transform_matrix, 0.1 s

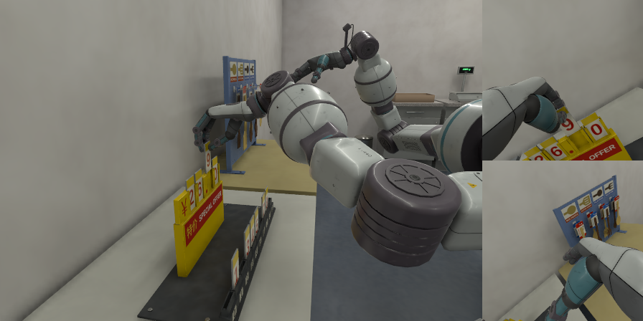R 519 -588 445, 72 37 -58, 43 -90 -5, 119, tips 21 -14 152, 30 130 154, 6 130 155. L 851 -266 273, 39 -13 -91, -87 27 -41, 0, tips 25 -65 147, 30 -82 156, 6 -82 155. Camera 820 615 482, -5 -96 -27, -100 6 -2
right matrix: 0.547 0.426 0.721 0.519 0.211 -0.903 0.373 -0.588 0.810 -0.052 -0.584 0.445; gripper: 0.119; thumb: 0.021 -0.014 0.152; index: 0.030 0.130 0.154; middle: 0.006 0.130 0.155
left matrix: -0.304 -0.871 0.385 0.851 -0.953 0.274 -0.132 -0.266 0.009 -0.407 -0.913 0.273; gripper: 0.000; thumb: 0.025 -0.065 0.147; index: 0.030 -0.082 0.156; middle: 0.006 -0.082 0.155

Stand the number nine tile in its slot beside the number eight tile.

left matrix: -0.305 -0.871 0.386 0.836 -0.952 0.275 -0.132 -0.270 0.009 -0.408 -0.913 0.284; thumb: 0.027 -0.080 0.138; index: 0.030 -0.072 0.154; middle: 0.006 -0.078 0.154
